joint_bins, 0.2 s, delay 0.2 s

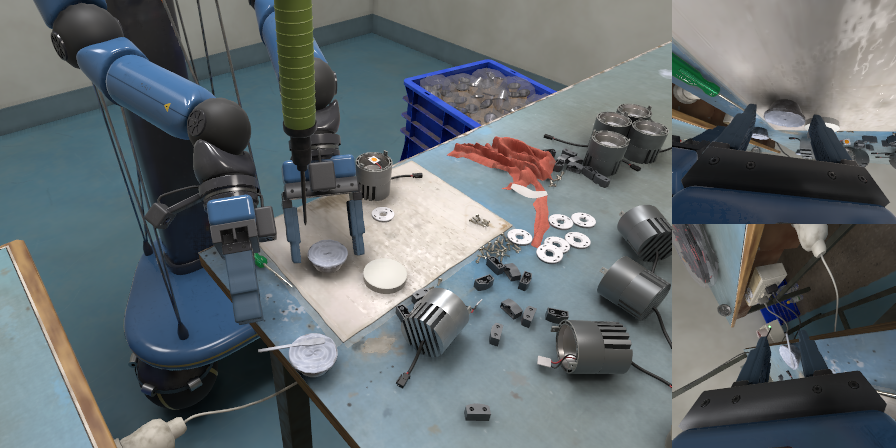R joints -9 22 68 -35 -48 -42, 722 -211 49, 72 -32 -61, -55 28 -79, 40. L joints -25 27 62 2 -51 -3, 672 -63 25, 55 -28 -78, 45 89 0, 74. Torso joints 745. Camera 1094 -367 490, -62 47 -63, 61 79 -1

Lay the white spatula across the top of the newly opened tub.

129 134 113 122 136 134 55 128 120 147 128 116 128 202 128
